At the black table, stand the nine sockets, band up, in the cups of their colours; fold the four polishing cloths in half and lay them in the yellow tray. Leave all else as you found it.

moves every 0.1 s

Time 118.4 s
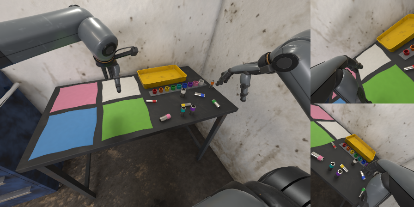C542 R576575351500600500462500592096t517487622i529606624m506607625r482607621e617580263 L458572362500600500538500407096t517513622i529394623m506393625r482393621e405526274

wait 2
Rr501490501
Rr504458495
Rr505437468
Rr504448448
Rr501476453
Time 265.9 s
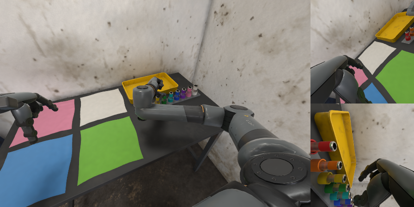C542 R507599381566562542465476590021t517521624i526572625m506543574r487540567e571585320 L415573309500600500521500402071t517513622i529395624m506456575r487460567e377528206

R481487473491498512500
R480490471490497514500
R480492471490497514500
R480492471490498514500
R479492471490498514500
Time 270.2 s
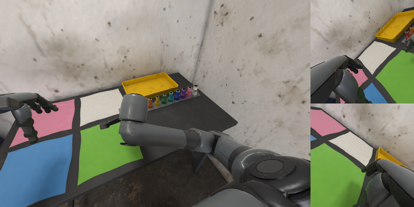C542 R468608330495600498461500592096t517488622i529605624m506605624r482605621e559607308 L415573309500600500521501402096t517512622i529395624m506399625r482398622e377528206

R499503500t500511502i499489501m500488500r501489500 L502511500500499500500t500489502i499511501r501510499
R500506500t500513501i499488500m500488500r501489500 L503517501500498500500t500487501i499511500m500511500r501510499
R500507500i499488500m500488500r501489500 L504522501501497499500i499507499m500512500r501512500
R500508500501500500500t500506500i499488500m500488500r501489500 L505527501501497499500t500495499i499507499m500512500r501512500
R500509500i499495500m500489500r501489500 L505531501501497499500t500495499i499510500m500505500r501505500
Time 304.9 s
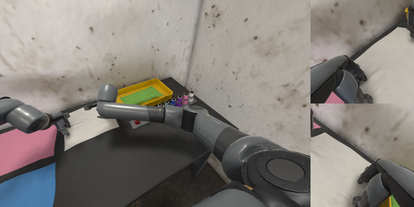C542 R431625365495600499449498586039t516518624i525564625m506582624r486562621e535587323 L390624341504600504551501414036t516487624i525439625m506429625r486436621e374546238

Rt500501500i499494500r501494500 L500505500i499507499r500505500
R500505501i499494500r501494500 Li499507499m500501499r500505500
Ri499494500r501494499 Li499507499r500505500
Ri499494500r501494499 Lr500505500
Ri499493500r501494500 Li500505500r500505500
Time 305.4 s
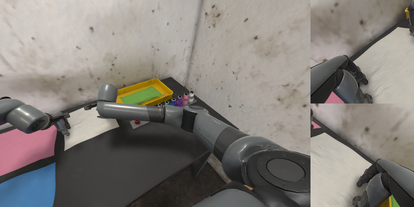C542 R431625365495600499449498586034t516518624i524555625m506582624r487553621e535587323 L390624341504600504551501414030t516486624i524449624m506430624r487443621e374546238

Ri499493499 Lt501489499i500502499m500501500r500501500
Rt501509499i500495498m500498500r500505500 Lt502476496i499509496m500506499
Rt502523495i499490495m500494499r499511500 Lt503463490i499515492m500510497r500500499
Rt503536489i499484492m500489498r499510500 Lt504462488i499517492m500511497r500502500
Rt503535487i499485492m500487498r500504500 L499504500i499515493m500509497r500504500
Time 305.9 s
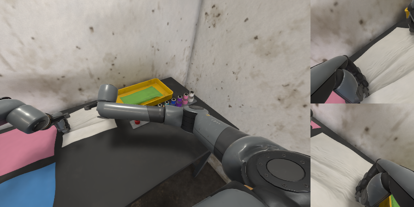C542 R431625365494600499449498586012t517533621i523543622m506580623r486559621e535587323 L391625341504600504551501414003t516466621i523455622m506439622r487446621e375546238

Ri499486492m500487498r500499500 Lt504475490i499517492m500506499r500504500
Rm500491499r500497500 Lt505476489m500506499r500505500
R500500501500500500500t502495504i500502501m500505502r500495500 L500500500t505480491m500506500r500504500
Rt502497504r500494500 Lt506480491
R500500500t502499503m500508502r501494500 Lt507480491m500504499
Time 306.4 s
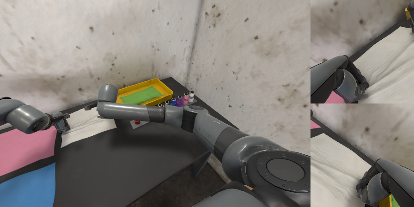C542 R431625365494600499449498586008t516536623i523547624m506573623r487555621e535587322 L391625340504600504551501414000t513458619i523457622m506446622r487452621e375546237

Rt501504501r501494500 Lt508479491m500504499r500501500
Rt501505501r501494500 Lm500505498
Rt501505500
Rt501492499i501509501m500485500r499516501 Lt508479490
R499500501t502484498i502518501m500491500r498520500 L500501501
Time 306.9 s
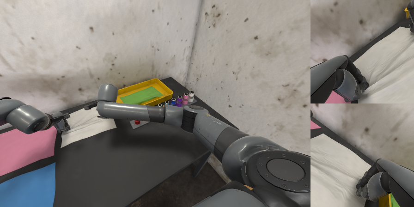C542 R431625365494600499449498586008t516538624i524550625m506575625r487551622e535587323 L391625341504600504551501414000t512457619i523457622m506447622r487453621e375546238

R499497501t502476498i502522501m500499500r498520500
R499496500t501479499i502523499m500512499r499515499
R499495501t500487500i502521498m500514499r499515499 Lm500505498
R499497501501500498500t499495501i501515498m500508500
R499498500502500497500i501506499m500502500
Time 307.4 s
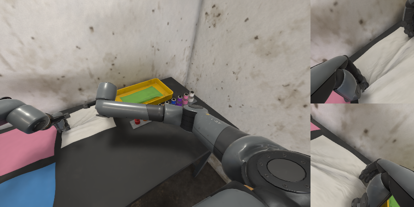C542 R431623365495600499449498586053t517512623i527581624m506582624r485579621e534586323 L391625341504600504551501414000t512456619i523457622m506447622r487453621e375546238

Ri500501500
Ri500498501
R500501500
hold
R500502500
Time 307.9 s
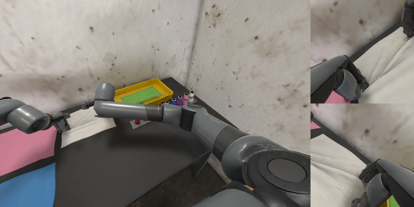C542 R431623365497600501449498586053t517512624i527581625m506581624r484581621e533586323 L391625341504600504551501414000t512456619i523457622m506447622r487453621e375546238

hold
R500502500
R500502500
R500502500
hold
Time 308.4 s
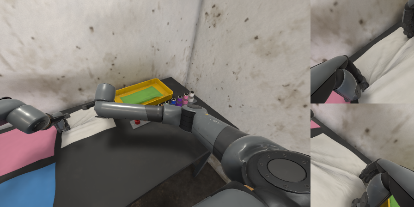C542 R431624365497600501449498586052t517512624i527581625m506581624r484581621e533586323 L391625341504600504551501414000t512456619i523457622m506447622r487453621e375546238

R500501500
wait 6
R499500500
hold
hold
hold
hold
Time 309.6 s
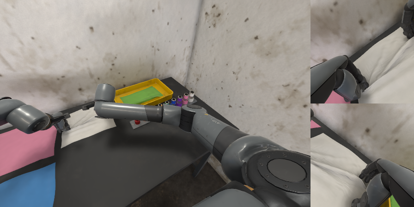C542 R430624365497600501449498586052t517512624i527581625m506581624r484581621e533586323 L391625341504600504551501414000t512456619i523458622m506447622r487453621e375546238

R500502500
R500503500
R500504500
R500503500
R500504500
R500505501
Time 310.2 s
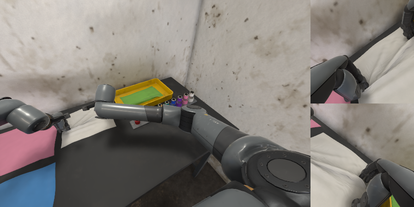C542 R430625366497600501449498586053t516512624i527581625m506581624r484581621e533587323 L391625341504600504551501414000t512456619i523458622m506446623r487453621e375546238

hold
Rt501501500
R501504500
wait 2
Rt501502500i500499500m500499501r500499500
Rt500505500i500495500m500495500r500495500
R500504500501500500500
Ri500495500m500495500r500495500
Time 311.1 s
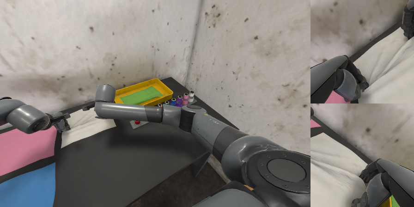C542 R430625366497600501449497586049t516512623i526577625m506579625r485577621e533587323 L391625341504600504551501414000t512456619i523458622m506446623r487453621e375546238

Rt500501500i499494500m500495500r500495500
R500505501m500495500r500495500
Ri499494500m500495500r500495500
Ri499494500m500495500r500495500
R501504501t501501500i499494500m500495500r500496500
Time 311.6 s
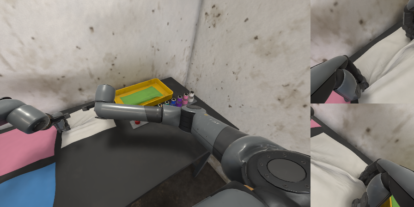C542 R430625366497600501449497586042t516512623i526569625m506572625r485570621e533587323 L391625341504600504551501414000t512456619i523458622m506446623r487453621e375546238

Ri499494500m500495500r500496500
Ri499493500m500495500r500496500
Ri499493500m500495500r500496500
Ri499493499m500494499r500496500
Ri499492499m500494499r500496500
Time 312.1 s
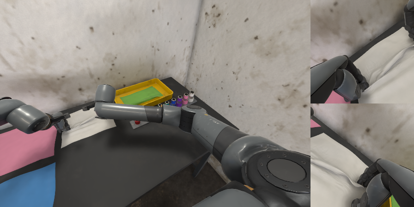C542 R430625366497600502449497586036t517511623i525560625m506566625r486564621e533587323 L391625341504600504551501414000t512456619i523458622m506446623r487453621e375546238

Ri499493499m500495500r500496500
Ri499495500m500496500r500496500
R500504500i500495500m500496500r500496500
Ri499495500m500495500r500495500
Ri499494499m500495500r500495500
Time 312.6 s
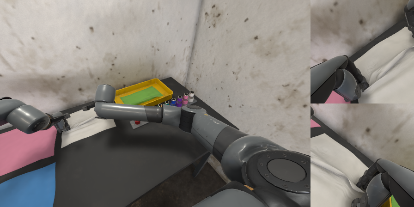C542 R430625366497600501449497586028t517512623i524553626m506559624r486558621e533587323 L391625341504600504551501414000t512456619i523458622m506446623r487453621e375546238

Rm500495500r500495500
Rm500495500r500495500
R501505499t501515499i500495498m500497499r501493500
R501505499t502529496i499488495m500493497
Rt503539490i499482491m500489495
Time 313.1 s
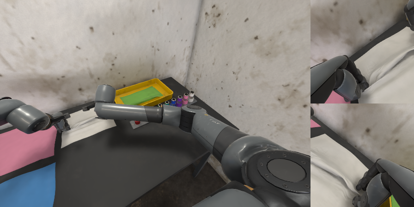C542 R430625366497600502448497586013t517520623i523544623m506555624r487549621e533587323 L391625341504600504551501414000t512456619i523458622m506446623r487453621e375546238

Rt503537488i499484491m500489495
Rt503531488i499486492m500491497
Rm500494499 Lm500506497
Rt505528488m500494498
Rt505529488m500493497
Rm500492497
L500500500
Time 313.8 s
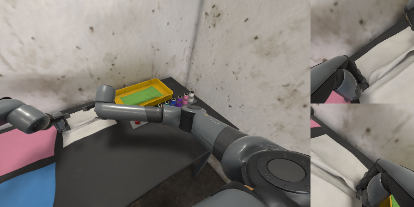C542 R430625366497600502449497586000t515532622i523544623m506546622r487548621e533587323 L391625341504600504551501414000t512455619i523458622m506446623r487453621e375546238

R501503500t505529488 L500499500
R501501500 L500498501
R500500500 L500497501
R500498500t505529487m500492496 L500496500
R500496500 L500495500
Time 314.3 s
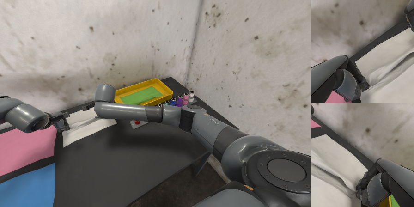C542 R430624365497600501449497586000t515533622i523544623m506546623r487548621e533587322 L391623340504600504551501414000t512455619i523458622m506446623r487453621e375546237

R500493500 L500492500
R500491500m500491496 L500490500
R501488500 L500488500
R500485500 L500486500i499511493r500496500
R500482500t505529488 L500483500i499510493
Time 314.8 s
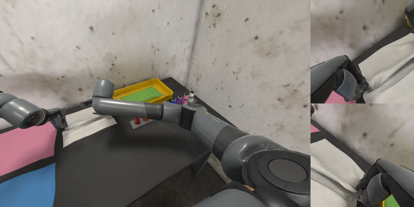C542 R430618366497600501449497586000t515534622i523544623m506545624r487548621e533585323 L391617341504600504551501414000t512455619i523458622m506446623r487451621e375544236

R500481499 L500481500t508481491i499509494
R500478499 L501478500t506488495i500505497m500503499
R500475500 L501475500t504496498i500501500m500501500
R500473500 L500473500t503504501i500497502m500499501
R501473500 L500472500t502511503i501494503m500497502
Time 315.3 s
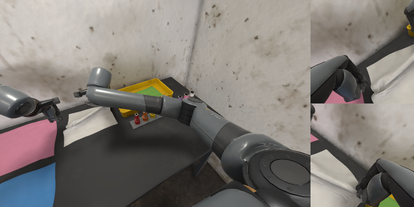C542 R430607365497600501449497586000t515535622i523545623m506546624r487548621e532581325 L391606341504600504551501414000t512456619i523455623m506445624r487449621e375540234

R500471500e498486505 L500472500m500497501
R500470500e498484505 L500471500t502510503i501493503m500499501
R500469500 L500470500t501501502m500505500
R500469499 L500469500t501500501m500505500
R500471499 L500470500t501498501i500499500m500505500
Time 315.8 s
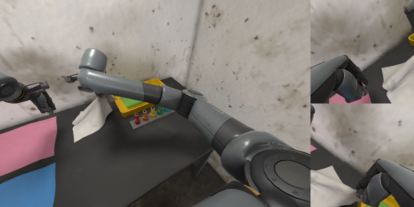C542 R431590365497600502449497586000t515535622i523545623m506546624r487548621e530573327 L391589341504600504551501414001t515465623i524447625m506447625r487449621e375536232

R500471499 L500471500t501497501i500501500
R500474500 L500474500
R500477500 L500478500t501495500
R500482500 L501482500t501495499i500502499m500501499
R500485499 L500486500t503485495i499509496m500505497
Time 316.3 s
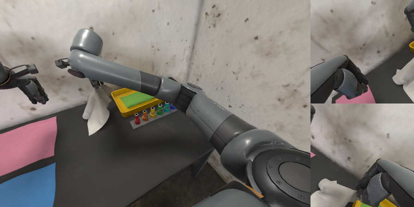C542 R431578366497600502449497586000t515535622i523545623m506546624r487548621e527567328 L391577340504600504551501414000t516460623i524449625m506449625r487449621e376532232

R500491499 L500491500t504474488i499516492m500508495
hold
Lt503485493i499509496m500504498
Lt502494497i500504498m500502499
Lt501502500i500499500m500500501
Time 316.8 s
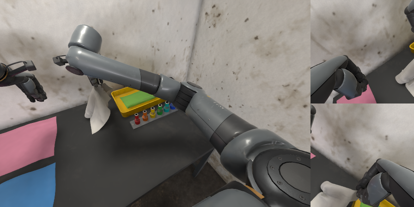C542 R431576365497600502449497586000t515535622i523545623m506546624r487548621e527566328 L391575340504600504551501414000t515457622i524450624m506450624r487449621e376532232

Lt501502500
hold
Li500501500
hold
Lt500499500
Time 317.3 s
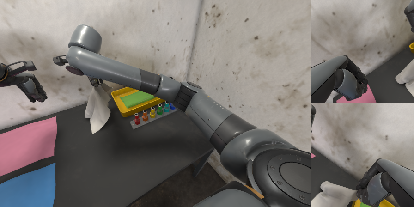C542 R431576365497600502449497586000t515535622i523545623m506546624r487548621e527566328 L391575341504600504551501414000t516460622i524449625m506449625r487449621e376532232

hold
Li500502499m500501499
Lt501498499
hold
Lt501498500
